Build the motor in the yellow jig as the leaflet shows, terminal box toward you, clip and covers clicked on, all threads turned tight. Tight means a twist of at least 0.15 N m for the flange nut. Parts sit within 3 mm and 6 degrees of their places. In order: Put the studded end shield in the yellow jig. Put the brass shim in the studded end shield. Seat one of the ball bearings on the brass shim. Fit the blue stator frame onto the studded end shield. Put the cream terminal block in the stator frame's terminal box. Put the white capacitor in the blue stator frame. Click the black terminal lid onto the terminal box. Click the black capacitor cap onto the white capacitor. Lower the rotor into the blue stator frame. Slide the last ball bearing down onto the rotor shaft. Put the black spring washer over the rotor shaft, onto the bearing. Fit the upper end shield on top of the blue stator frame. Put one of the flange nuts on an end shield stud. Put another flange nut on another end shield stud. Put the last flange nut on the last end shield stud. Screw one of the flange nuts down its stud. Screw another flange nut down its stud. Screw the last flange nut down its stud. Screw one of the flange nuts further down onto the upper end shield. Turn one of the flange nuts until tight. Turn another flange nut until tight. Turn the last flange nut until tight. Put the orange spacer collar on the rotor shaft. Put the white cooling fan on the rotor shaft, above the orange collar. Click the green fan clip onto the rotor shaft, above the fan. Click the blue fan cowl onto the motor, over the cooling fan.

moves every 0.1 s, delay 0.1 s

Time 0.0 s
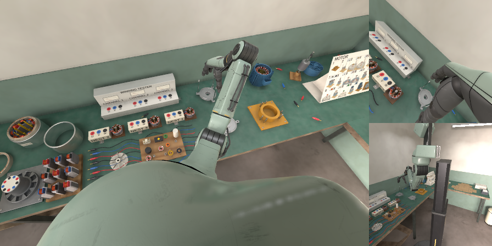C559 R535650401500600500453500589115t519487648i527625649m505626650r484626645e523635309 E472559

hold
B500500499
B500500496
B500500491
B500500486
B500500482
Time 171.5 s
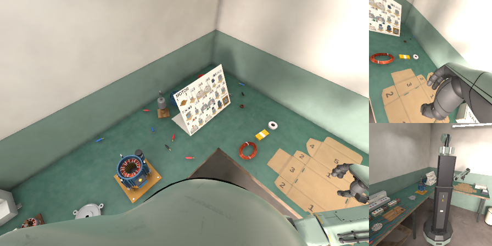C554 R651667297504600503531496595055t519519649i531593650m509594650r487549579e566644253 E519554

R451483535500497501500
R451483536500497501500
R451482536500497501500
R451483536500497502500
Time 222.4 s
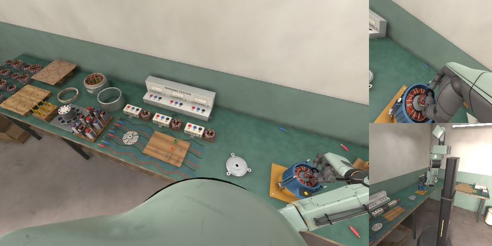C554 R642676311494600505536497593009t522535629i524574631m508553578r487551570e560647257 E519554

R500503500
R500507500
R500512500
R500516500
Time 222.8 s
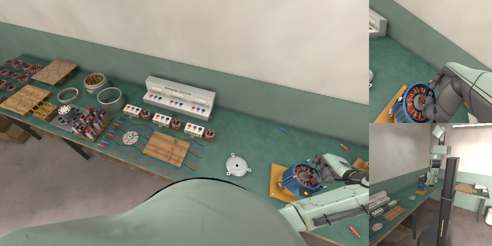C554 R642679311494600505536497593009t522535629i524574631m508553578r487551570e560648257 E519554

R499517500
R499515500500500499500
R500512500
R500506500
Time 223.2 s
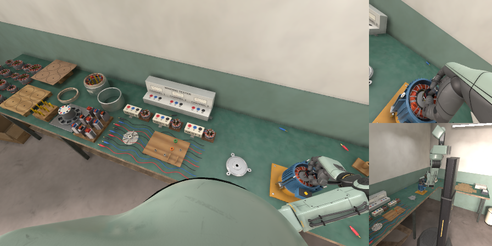C554 R642686311495600505536497593009t522535630i524574631m508553578r487551570e558649257 E519554

R500502500
hold
R500501500
Rt500502499i501496498
Rt500501500i500499500
R500500500t500499500i500501500
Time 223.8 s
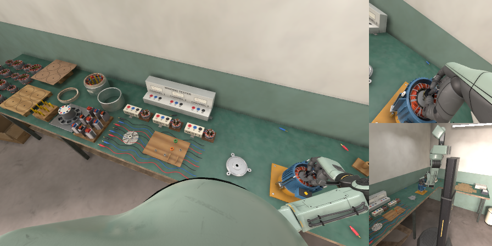C554 R642687311495600505536497593009t522535629i524574631m508553578r487551570e558649257 E519554

hold
Rt500498500i500501500
Rt500498500i500502500
Rt500496500i499503500
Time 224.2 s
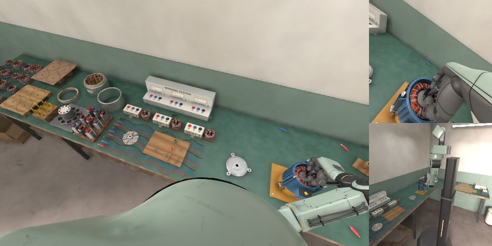C554 R642687311495600505536497593011t522534629i524575631m508553578r487551570e557649257 E519554

Rt500492502i499508500m500499503r500499503
R500498500t500494500m500499507r500498506
R500491500t500498499m500499508r500499506
R500484500m500500507r500499506
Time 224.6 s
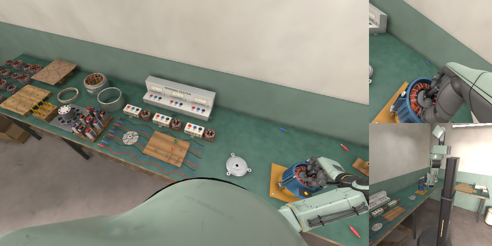C554 R642686311495600505536497593021t522527630i523582631m508552581r487550573e557649257 E519554

R500479500t500502500m500500505r500499504
R501478500t500501500r500499503
R505479498
R509482496m500500501
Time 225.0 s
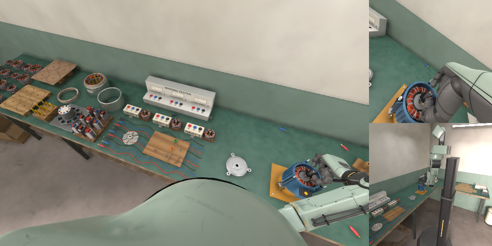C554 R642678311495600505536497593020t522528629i523583631m508552589r487548579e559648257 E519554

R507489497
R502496499
hold
hold
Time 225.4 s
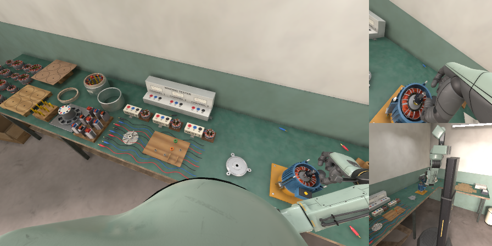C554 R644673310495600505536497593020t522528629i523583631m508552589r487548579e562646257 E519554

R500500500i500501500
Rt500495506i499510503m499502506r500500502
Rt500476516i499533507m498516528r499501515
Rt499453513i502552502m497556545r497529547
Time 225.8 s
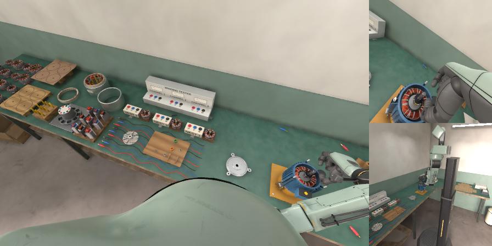C554 R645673310495600505536497593022t522527630i523586632m508552591r487548580e563646257 E519554

Rt497438494i505555493m498586534r494582550
Rt495452484i505536489m499586508r497601525
Rt497475483i503520491m500552491r500579495
Rt500493492m500521491
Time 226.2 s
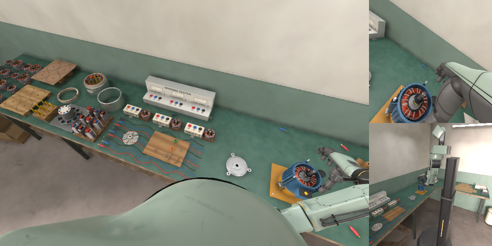C554 R645673310495600505536497593115t519464635i526647630m505634636r482620636e563646257 E519554

Rt501498496r501511494
hold
R496499501t500507507i500497503m500497503r500497503
R489496504t500512511i500493507m500494507r500493507
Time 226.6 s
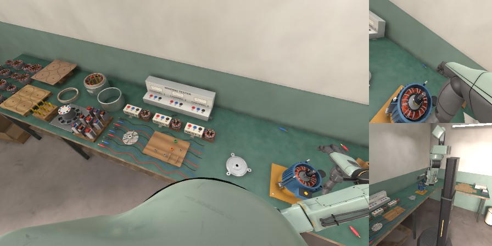C554 R645673310495600505536497593115t519457626i527655626m505655627r483656623e563646257 E519554

R478501508499500500500i501490509m500491509r500490509
R464514513t501505504i501489510m500489510r500489509
R454525516499499500500i500494505m500494505r500494505
R450529517499499500500i500495504m500495504r500495504
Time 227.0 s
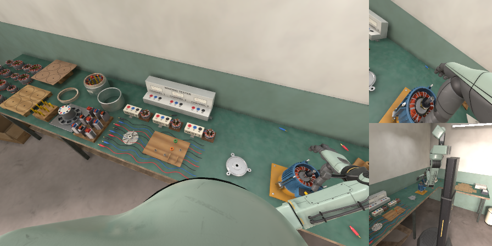C554 R635675313495600504536498593115t519468637i527646635m505646636r483646632e555650258 E519554

R450529517499499500500t500501500i500496503m500496503r500497503
R450529516
R450529517499500500500t499502500
R450529517t500504502
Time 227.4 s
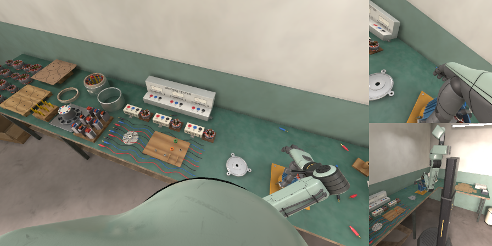C554 R613688320496600503535499594115t520469637i527640640m505640641r484641637e536660257 E519554

R451529517499499500500t500503501i500498501m500499500
R451529517t500501501i500500499m500500499
R451529516t500501501i500500499
R452528516499499500500i500501500m500501500
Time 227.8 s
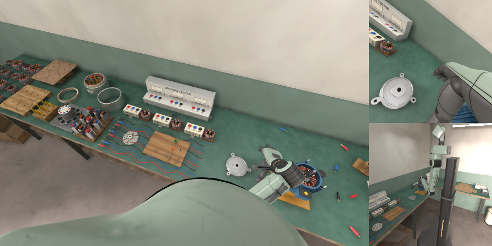C554 R592700328496600500535501594115t520472638i527638641m505639641r484640637e518664252 E519554

R460526514
R475523509
R488517504
R496508501
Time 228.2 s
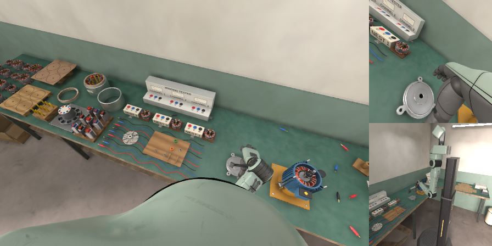C554 R575712334496600499534502594115t520473639i527639641m505640641r484640637e508666247 E519554

hold
hold
hold
R500508500
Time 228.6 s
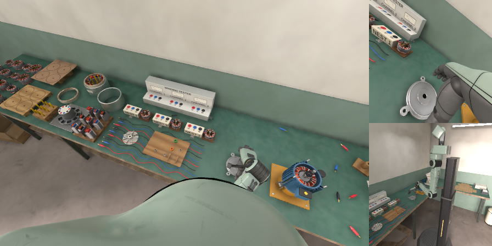C554 R573714334496600500534502594115t520473639i527639641m505640641r484640637e507666246 E519554

R500518500
R500524500
R500525500
R500520500
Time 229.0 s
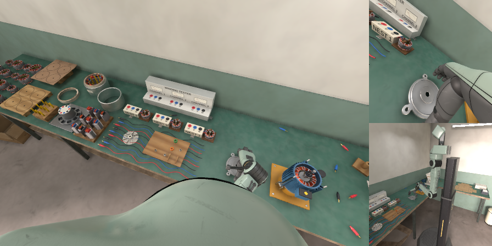C554 R573721334496600499534502594115t520473639i527639641m505640641r484640637e507666246 E519554

R500513500
R500506500
R500502500
hold
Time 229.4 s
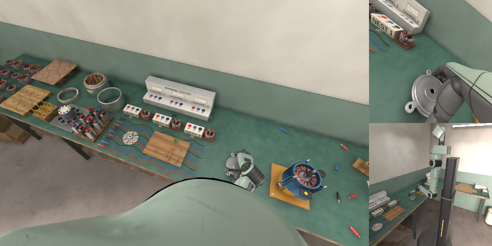C554 R574727334496600499534502594115t520473639i527639641m505640641r484640637e507666246 E519554

hold
Rt500502501i500497502m500498501r500497502
R500500500t500505503i500493504m500494504r500494504
Rt500509505i500490506m500491506r500491506
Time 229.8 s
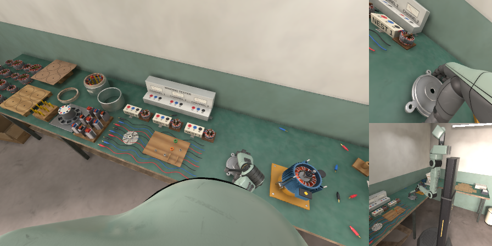C554 R574727334496600500534502594115t519474640i527638642m505639642r484639638e507666246 E519554

Rt500511506i500489506m500490506r500489506
R500501499t500508505i500494504m500488506r500489504
Rt500505503i500501499m500486504r500489502
Rt500505502m500485502r500489501
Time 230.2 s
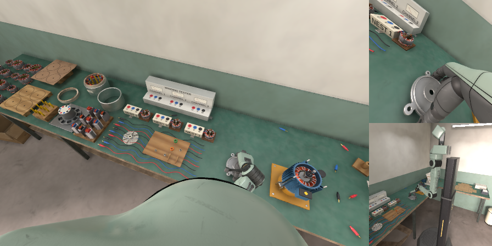C554 R574727335497600501534500594115t519484646i527629647m505633648r484626645e507666246 E519554

Rt500507502m500484502r500493501
Rt500510502m500487502r500495500
Rt500501500i500497501m500501500r500506500
Rt500509502i500491503m500498500
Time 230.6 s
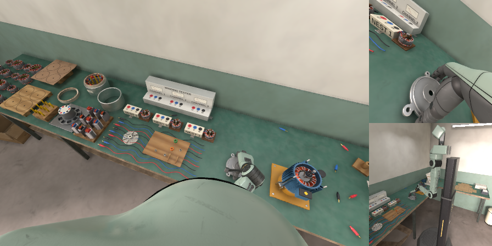C554 R574726335497600501534500594115t519492648i528632645m505626649r484617645e507666246 E519554

Rt501522504i499485505m500493501
Rt501531503i499483504m500490501
Rm500489502r500498501
Rt501530503i499479506m500485503r500495501
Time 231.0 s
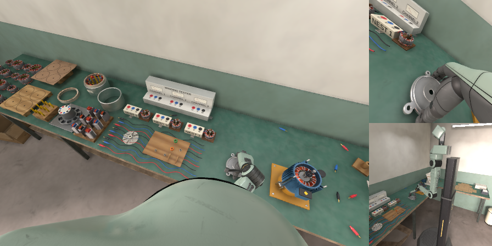C554 R574726334497600501534500594113t519496650i527628647m505628648r484624645e507666246 E519554

R499504499
R499503499
R500495498r500497500
R501485498
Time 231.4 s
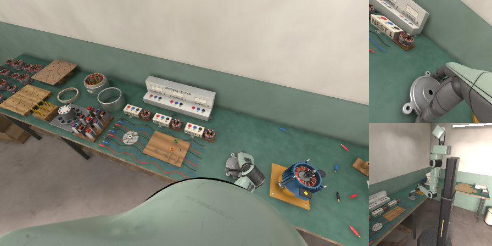C554 R574726334496600501534501594112t519496650i527627648m505627649r483620646e507666246 E519554

R507470498499502500500
R512459496500503500500t500532503i500482504m501489501r500501500
R516454494500504500500
R519455493500504500500
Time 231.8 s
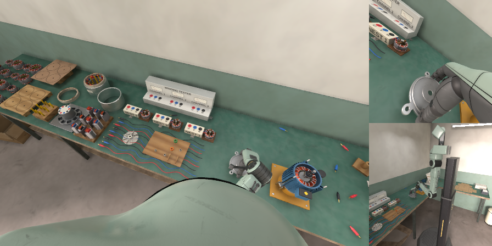C554 R577713332496600500537501593112t520495650i528626649m505625650r483619646e508666246 E519554

R521456493500505500500r501498500
R521457493500505500500
R520457492499504500500
R520456492499504500500i499483504r500502500
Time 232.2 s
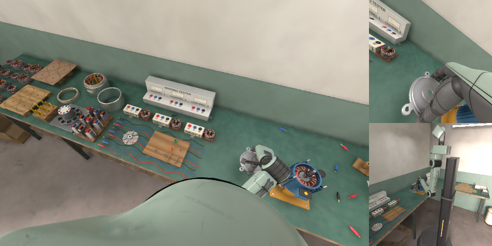C554 R586694329496600501543501590112t519495650i528626649m505625650r484618646e513665250 E519554

R521456493500505500500
R521458493500505500500t501530502i499482504m500488501r500497500
R521461492500505500500t501513497i499490502m500493500r500497500
R522463492499505500500t500468496i500510497m500501499r500501499
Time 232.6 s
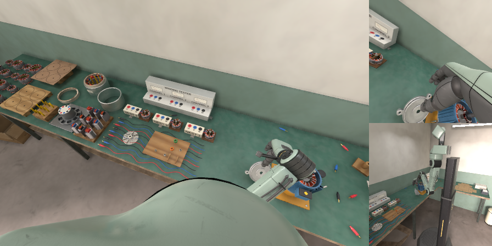C554 R595675326497600501550501587065t520526653i527608653m506614651r484617646e524663256 E519554

R514478495t499468497i500509497r500500499
R505494498t499473497i501510497r500499499
R500501500500500500500t500495499i500503500m500499500
Rt501515501i500494501m500495500r500499500
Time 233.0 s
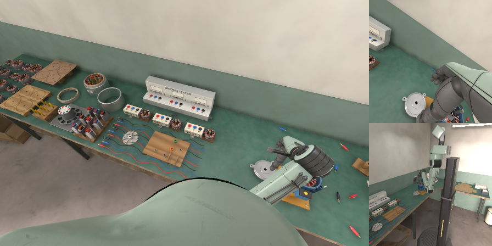C554 R600667324497600501553501585098t519498649i527616650m505615650r484616645e531661259 E519554

R500500500t500499500i500498500m499500500
Rt500501500m499500500
R502507501499498499500t500492499i500507499m500505499r500503499
R504517502499495499500t500484496i500515495m500514496r500513496
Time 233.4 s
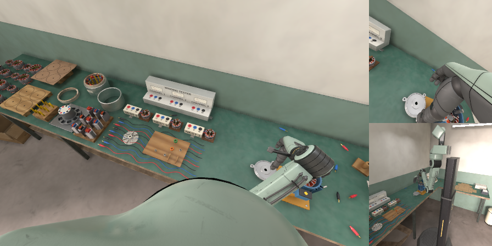C554 R600667324497600501552501585093t519502650i527615651m505614650r484616645e531661259 E519554

R507531503499490498500t498475492i500521491m500523493r500522493
R510544504498486496500t499476491i500519491m500521493
R511553505497485495500r500512495
R512555505498484495500t500494496
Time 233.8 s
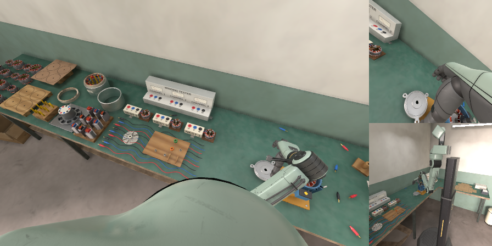C554 R604683325501600497538502593115t518476642i527637642m505637643r484637638e530661258 E519554

R512554505499484495500t501498498r500502499
R511552505499485495500
R509542503499489496500
R505530502500494497500
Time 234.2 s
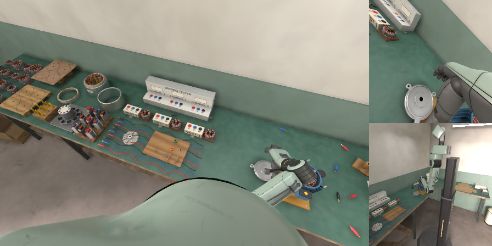C554 R609706327508600495516504599115t519473639i527639641m505639642r484640637e531661258 E519554

R502517501
hold
hold
hold
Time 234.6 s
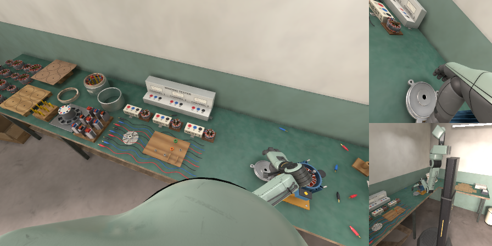C554 R610712328510599496512503599115t520473639i527639641m505639642r484640637e531661258 E519554

R501509500
R502519499
R502524499499501500500
R502525499
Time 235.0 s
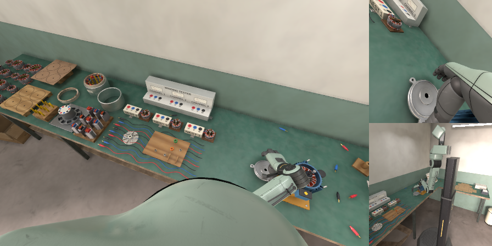C554 R611718327510599496513503599115t520473639i527639641m505639642r484640637e531661258 E519554

R502520499
R501513499
R501506500
hold
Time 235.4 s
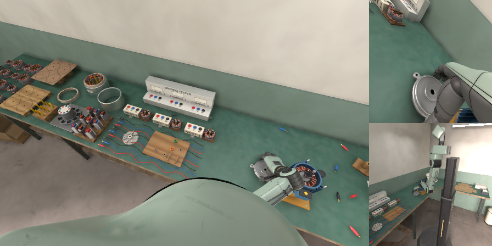C554 R611726327510599495513504599115t520473639i527639641m505639642r484640637e532661258 E519554

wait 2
Rt500501501i500498501m500498501r500498501
Rt500505503i500494504m500495504r500494504
Rt500508505i500491506m500491506r500491506
Rt500511507i500489507m500489507r500489507
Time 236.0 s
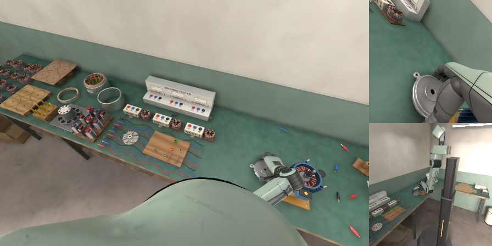C554 R612726327510599495513504599115t519474640i527637642m505637643r484638638e532661258 E519554

Ri500489505m500489504r500489505
Rt500506503i500499500m500500499r500489503
R499501499t500507502r500489501
Rt500508502r500495500
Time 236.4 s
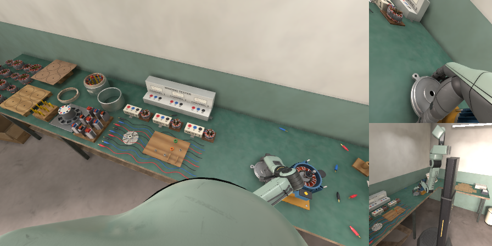C554 R612725327510599495513504599115t519485647i527627648m505627649r484624645e532661258 E519554

R500500500t500510501r500496500
Rt500501500i500497501m500499500r500506500
Rt500511502i500490503m500495501
Rt500524504i500484505m500491502
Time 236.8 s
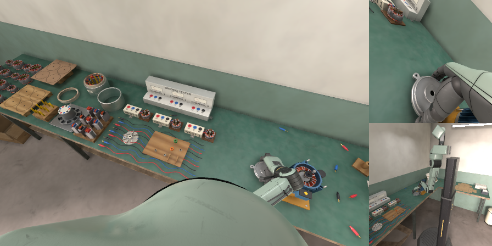C554 R612726327510599495513504599115t520492648i527630646m505631647r484620646e532661258 E519554

R500500500t501531503i500482504m500490501r500499500
Rt501531503i499481505m500489503r500495501
Rt501531503i499478506m500488503
Rr500496501
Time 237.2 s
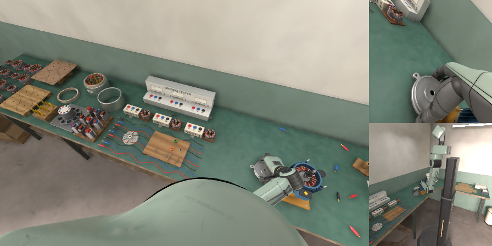C554 R612726327510599495513504599113t519495649i528627648m505628647r484623646e532661258 E519554

R500501500t501532503
R499497500
R497492500501500501500
R495485502502500503500
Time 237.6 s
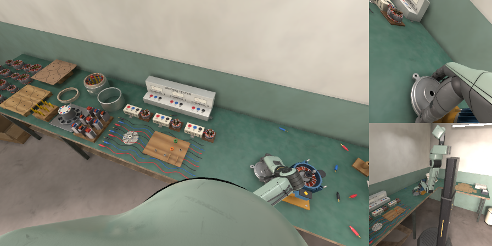C554 R611725327510599495513504599113t519494649i527627648m505627649r484620647e532661258 E519554

R492481503502500506500
R492481504502500506500
R493486503502500505500
R496492502501500503500
